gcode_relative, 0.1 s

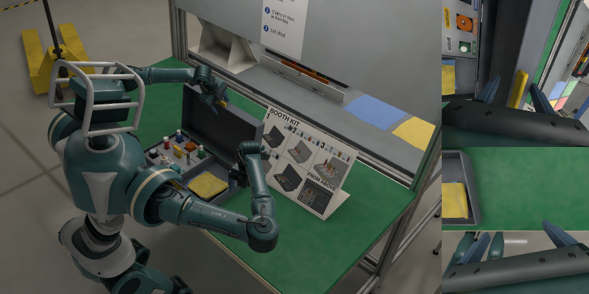R 368 -297 991, 0 1 -100, 18 -98 -1, 110. L 618 62 1072, 47 -1 -88, 88 -3 47, 64. Base. Camera -455 -930 2094, 56 52 -65, 68 -73 1

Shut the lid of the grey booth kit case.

T2 G91 G1 X-8.3 Y0.4 Z0.8 A0.0 B0.0 C0.0 S62.7
